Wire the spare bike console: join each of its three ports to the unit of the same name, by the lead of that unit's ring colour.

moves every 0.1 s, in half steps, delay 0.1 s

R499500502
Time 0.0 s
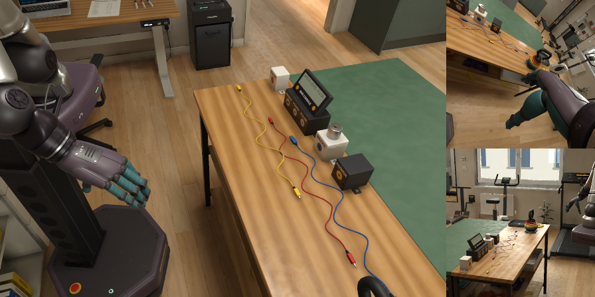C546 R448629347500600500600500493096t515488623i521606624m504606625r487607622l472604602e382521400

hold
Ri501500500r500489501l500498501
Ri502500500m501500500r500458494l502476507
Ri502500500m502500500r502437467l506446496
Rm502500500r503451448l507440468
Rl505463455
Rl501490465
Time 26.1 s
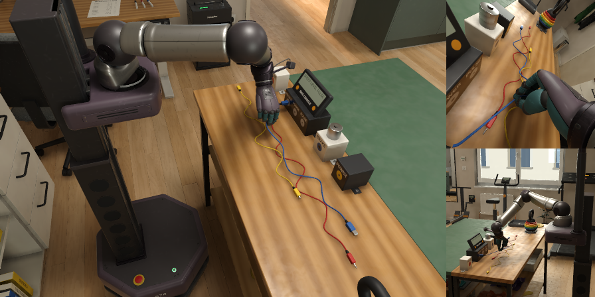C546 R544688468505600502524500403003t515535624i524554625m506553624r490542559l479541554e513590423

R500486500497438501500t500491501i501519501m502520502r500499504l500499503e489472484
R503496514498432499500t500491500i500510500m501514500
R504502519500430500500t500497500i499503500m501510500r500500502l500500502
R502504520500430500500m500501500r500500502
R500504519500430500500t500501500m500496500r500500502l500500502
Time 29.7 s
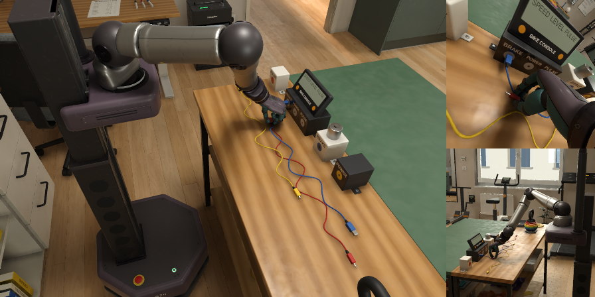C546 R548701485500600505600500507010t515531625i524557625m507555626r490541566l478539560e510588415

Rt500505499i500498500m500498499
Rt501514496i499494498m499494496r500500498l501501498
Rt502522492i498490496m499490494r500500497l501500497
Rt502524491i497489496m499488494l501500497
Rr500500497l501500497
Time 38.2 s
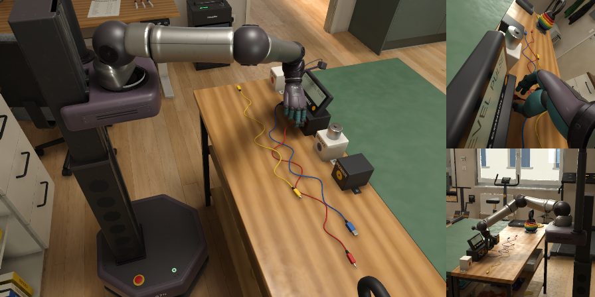C546 R566688476504600500509500400025t514527624i524567625m506567626r490540566l478539560e517596436

R439478575500438500500
R432488585501432498500
R430494586501430498500
R431496584503430499500e498480515
R432498582503428499500
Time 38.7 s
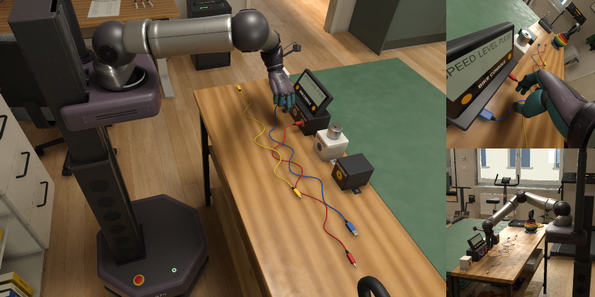C546 R554685490504600502548500412025t514527624i524567625m506567626r490540566l478539560e516589439

R430498586502428501500
R426498588502428501500
R426498588503428499500
R429500583503428499500e500490523
R431500580503428499500e500496519
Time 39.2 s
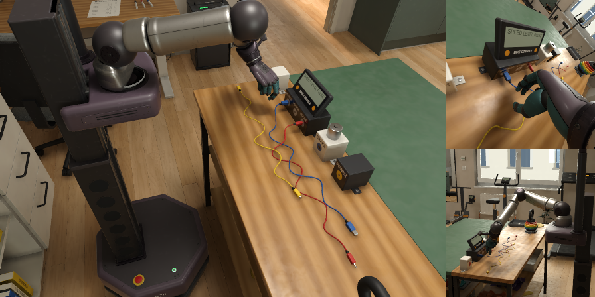C546 R538685510502600505587501451025t514527624i524567625m506567626r490540566l478539560e516586444

R432504578503428499500
R430508581503430499500
R430514581503432499500
R431518580503438499500
R442520565502448501500e501516532
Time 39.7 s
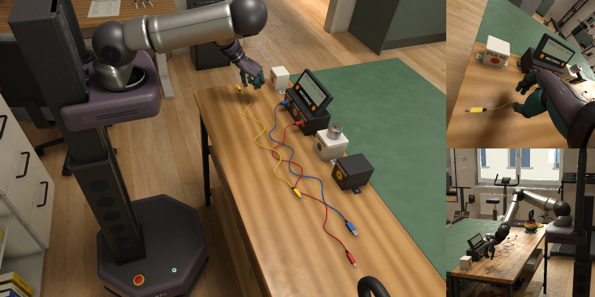C546 R526687525500600507600501493025t514527624i524567625m506567626r490540566l478539560e515585450

R457518549502460501500
R475510529500476500500
hold
R493500503
hold
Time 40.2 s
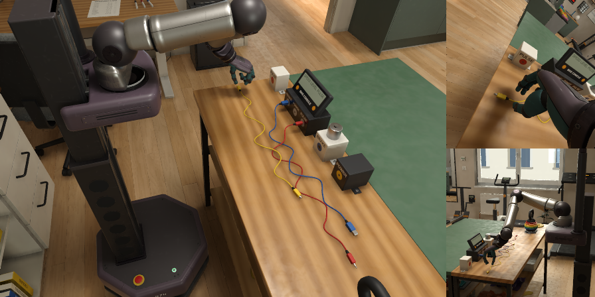C546 R519690533498600506599501516025t514527624i524567625m506567626r490540566l478539560e516587454

hold
hold
hold
R500498496
hold
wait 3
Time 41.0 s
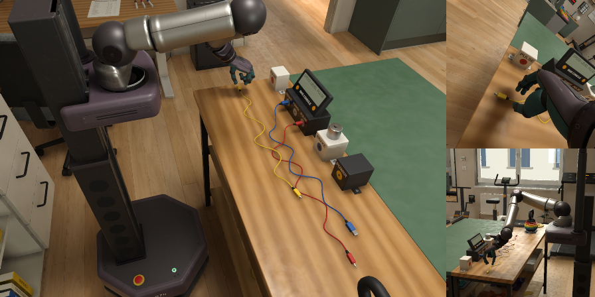C546 R519690533498600506599501516025t514527624i524567625m506567626r490540566l478539560e516587454

R498516511500490500500
R495532523499482497500
R496548528499478497500
R496552526499480497500
R497548517e504540517
R497540508t501505500i500496500m500495500
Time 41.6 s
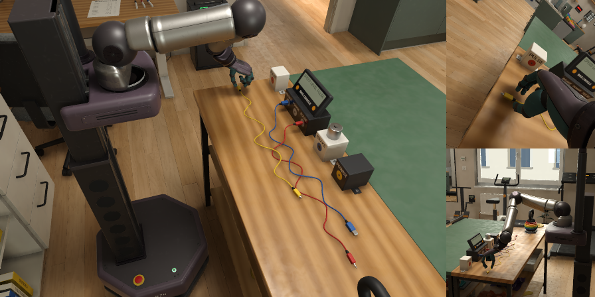C546 R519698538498600505596500527025t514527624i524567625m506567626r490540566l478539560e516593458

R499528502
R498516499t500505500i500496500m500494500
Rt500504500i500496500m500494500
Rt500504500i500496500m500494500
Rt500504500i500496500m500495500
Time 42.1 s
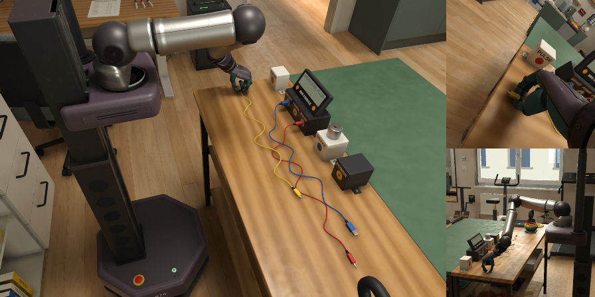C546 R519702538498600506596500528011t515533624i524561625m506559626r490540566l478539560e516596459

Rt499500500i500496500
Rt500504499i499499500m500498499
Rt501514495i499495498m500494497r500501498l501500498
Rt503522492i498492497m500491495r500500497
Rt503523491i498490496m500490495r500500497l501500497
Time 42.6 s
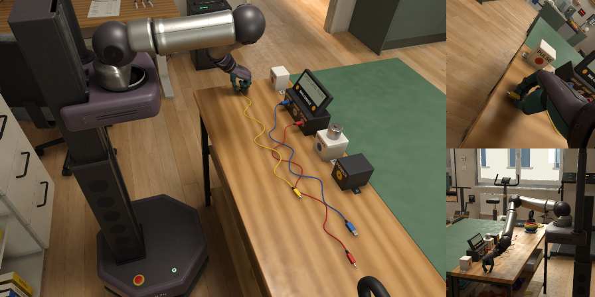C546 R519702538498600505596500528006t515536624i524559625m506556625r490540564l479540558e516596459

Rm499489495r500500497
Rr500500497l500500498
R502484494r500500497l500500498
R504456486500502500500r500500497l500500498
R510438473500514500500
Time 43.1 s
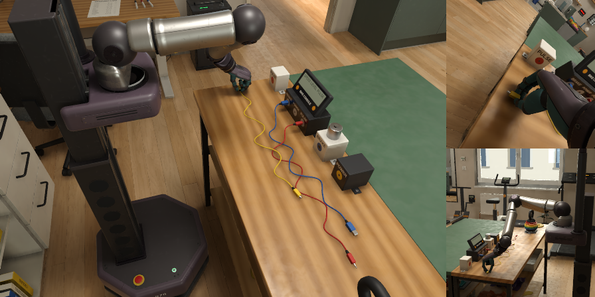C546 R519700538498600505596500528006t515536624i523559625m506556625r490540560l479540555e516594458

R511436460500536500500i499489496r500501497l500501498e497460479
R518446445500554500500e499474476
R523456429500566500500e500484474
R527464420500570500500r500501499l500501498e500486469
R527472415500572500500e500492474
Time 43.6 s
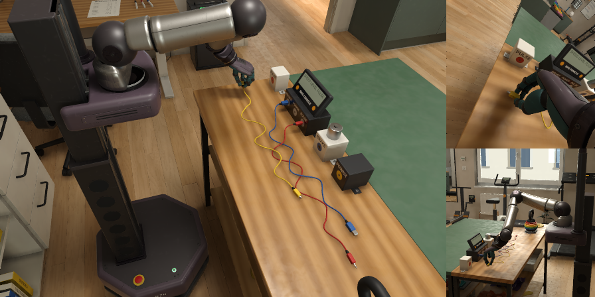C546 R523690528500600506600500499006t515536624i524559625m506556625r490541557l478541553e516588452

R528480418500572500500e500498477
R528488418500574500500r499501499e503506473
R529494417499574502500e503512473
R528498414499572502500e502512471
R527502415500572500500e502516471
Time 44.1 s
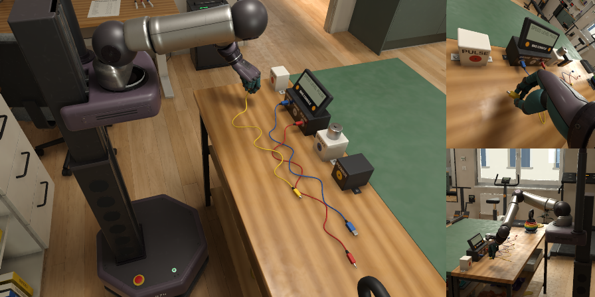C546 R529687512503600506586501450006t515536624i524559625m506556625r490542556l478542551e516589447

R524504421498572499500e503520469
R527508420498572499500
R530514415499572502500
R532522411500570500500
R527526415500566500500
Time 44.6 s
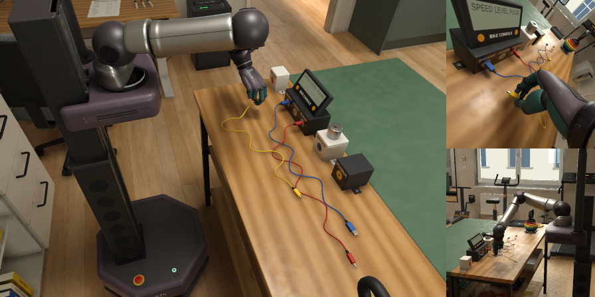C546 R535689493505600503547500411006t515536624i524559625m506556625r490542556l478542551e517593439

R523526429500556500500
R518522445500546500500
R512516463500532500500
R505508477
hold
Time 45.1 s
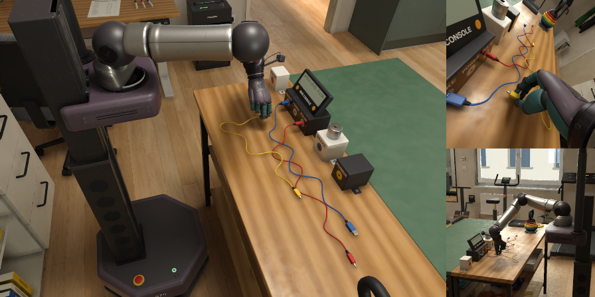C546 R539693483506600502518501402006t515536624i524559625m506556625r490542556l478542551e516597434

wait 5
R497498501
hold
hold
R518498505500494500500e501506506
R542500508500488500500e502508508
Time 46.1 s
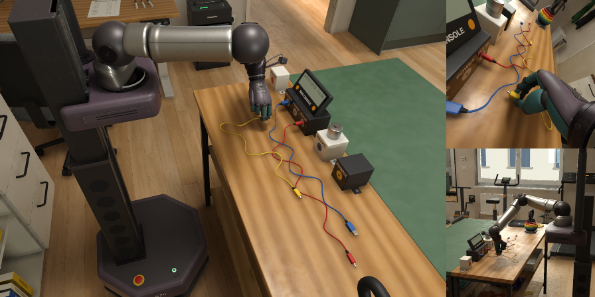C546 R540693482506600501517500402006t515536624i524559625m506556625r490542556l478542551e516597434

R569500515500484500500
R583500519500484500500
R582498521
R574498518
R560496514
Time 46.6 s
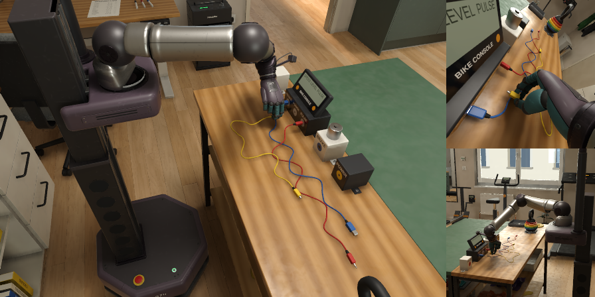C546 R555694486505600502526500403006t515536624i524559625m506556625r490542556l478542551e517599439

R545498512
R531498508
R521498504
R517498503
R512498503
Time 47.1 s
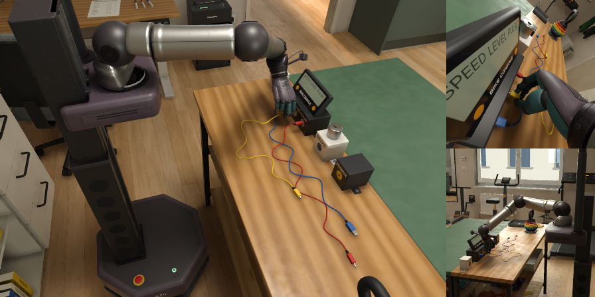C546 R562694488505600502526500403006t515536624i524559625m506556625r490542556l478542551e517600443

R511498502
hold
hold
hold
hold
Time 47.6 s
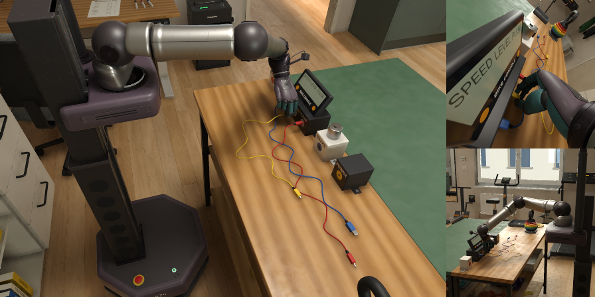C546 R563694488505600502526500403006t515536624i524559625m506556625r490542556l478542551e517600444

R505498503501506498500t504527488i497487495m500487493r500501500
R508496505501512498500t506539478i496480491m499480488
R512496507501518498500t507543474i496478489m498478486
R516494508499520497500i497477489
R521494508499520497500t508543474m498477486
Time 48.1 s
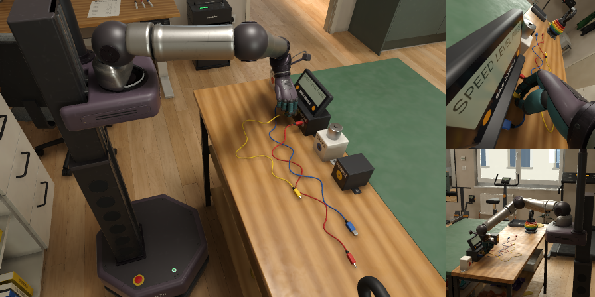C546 R563694489505600501518500402004t514537623i524558625m506556625r490543556l478542551e518602446

R524494510501520498500
R525494509501518498500
R524496510502514497500
hold
hold
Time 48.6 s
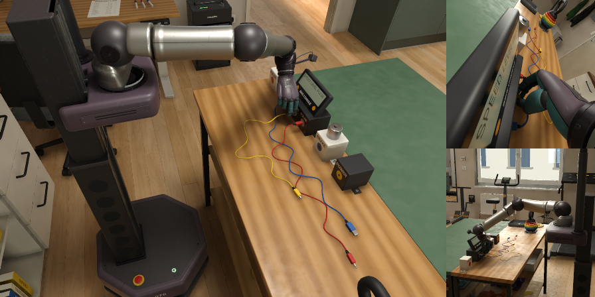C546 R565693489504600500506499400004t511539623i523559625m506559626r490543556l478542551e517604450

hold
hold
R503498502
R493498496502500497500t510540475
R490498496t508530484i498483493m499481490r500499502l500499501
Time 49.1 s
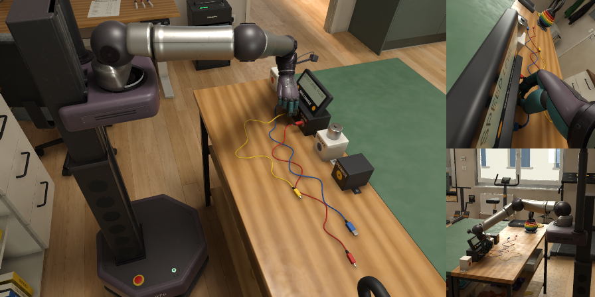C546 R564693489505600500506500400004t511539623i523559625m507559626r490543556l478542551e518604449

Rt505507496i500497498m499496496r501497504l500499503
Rt503490501i500507500m499507499r500498508l501497506
Rt503487501i500509500m499508499r500499507l501498507
Rt503487502i500508501m500508501
Rt501494501i500503501m500503501r500500502
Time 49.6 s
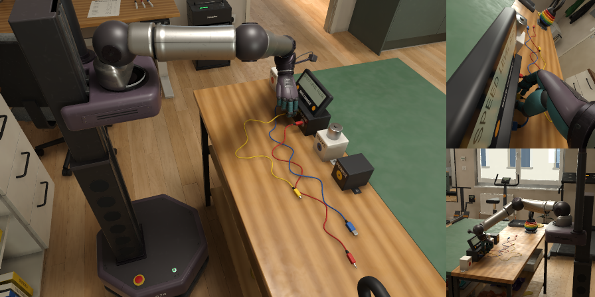C546 R564693489505600500506500400024t516527624i524567625m506567625r490540565l479539559e518603448

R499498497t500499500r500500501
Rt499501500i500499500m500499500
hold
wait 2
R491474487e500490481
R486452470500506500500
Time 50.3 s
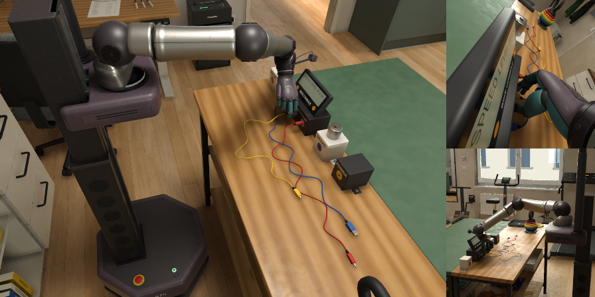C546 R563692489505600500506500400025t515526624i524567626m506567625r490540566l479539559e518603447

R484446436500522500500
R488458403501542498500
R491476383500554500500
R493488375500558500500
R493494368500562500500
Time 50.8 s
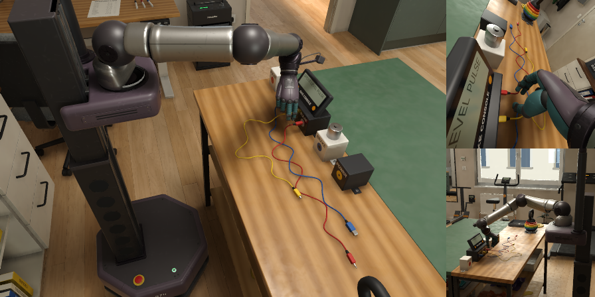C546 R561685469506600499476500403025t515526624i524567626m506567625r490540566l479539559e516598433

R495496362500566500500
R494498352498568499500e480492423
R493498349498570499500e478492427
R493498349498570499500
R493500354500570500500
